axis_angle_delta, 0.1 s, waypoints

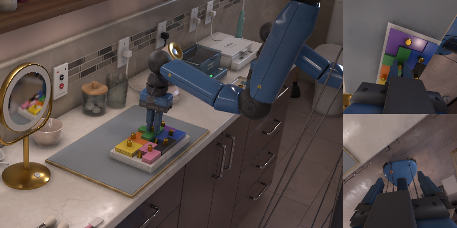R 387 -52 992, 0 0 -100, 0 -100 0, 94. L 443 364 933, 0 0 -100, -87 -50 0, 14. Base. Camera -807 1382 1783, 68 -59 -44, -61 -78 10

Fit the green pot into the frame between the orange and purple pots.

right position: 0.0 0.0 -0.1
left position: 0.0 0.0 -0.7; rotation: 0.45 -0.89 0.01 0.1; gripper: 0.0
base: 0.0 0.0 0.0
